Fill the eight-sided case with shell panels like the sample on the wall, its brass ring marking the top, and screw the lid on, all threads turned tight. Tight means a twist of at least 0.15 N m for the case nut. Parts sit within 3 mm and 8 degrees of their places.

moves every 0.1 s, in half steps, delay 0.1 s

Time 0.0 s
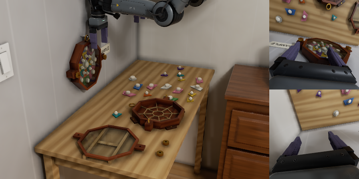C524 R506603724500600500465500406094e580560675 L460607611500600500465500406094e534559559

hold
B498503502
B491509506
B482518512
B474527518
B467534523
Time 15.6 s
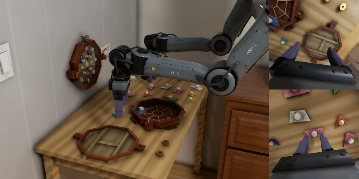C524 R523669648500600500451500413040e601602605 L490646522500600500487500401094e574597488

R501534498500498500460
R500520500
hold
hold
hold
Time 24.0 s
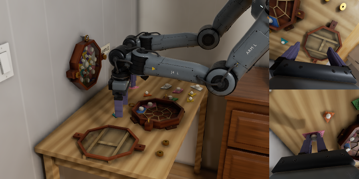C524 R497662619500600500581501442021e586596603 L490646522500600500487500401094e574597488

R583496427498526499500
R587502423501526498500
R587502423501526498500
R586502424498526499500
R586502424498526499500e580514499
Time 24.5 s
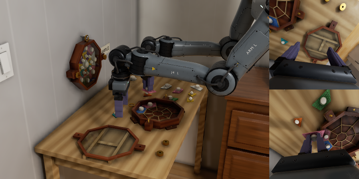C524 R520659600500600501565501424021e610606595 L490646522500600500487500401094e574597488

R583504427499524497500
R576508433501522498500
R563516445500520500500
R546524460500514500500
R527526474498508499500
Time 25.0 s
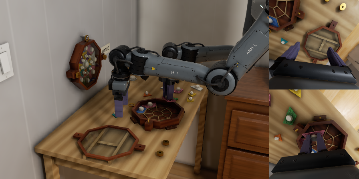C524 R543662580500600500546500411021e631608597 L490646522500600500487500401094e574597488

R514526486498506499500
R507516494500502500500
hold
hold
hold
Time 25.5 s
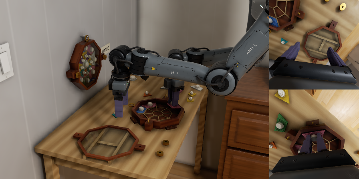C524 R546666577500600500543500410021e633608596 L490646522500600500487500401094e574597488

R502514501
R504526501500502500500
R504526500
R504520500
R502516501
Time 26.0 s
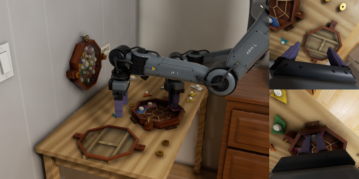C524 R546670577500600500542500409021e634608595 L490646522500600500487500401094e574597488

R499514502
R499508502
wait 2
R500502500500500500510
R500502500500500500509
hold
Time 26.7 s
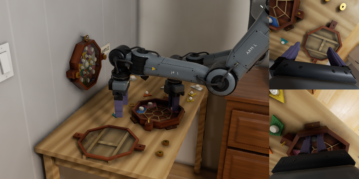C524 R546673578500600500542500409021e634608593 L490646522500600500487500401094e574597488

hold
hold
hold
R500496500
R500476500
R501456503500498500510
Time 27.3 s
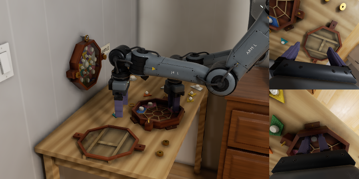C524 R546672577500600500542500409030e634608594 L490646522500600500487500401094e574597488

R499450514500490500500
R499456530500478500500
R498470553500462500500
R498484575501446498500
R497498589501436498500
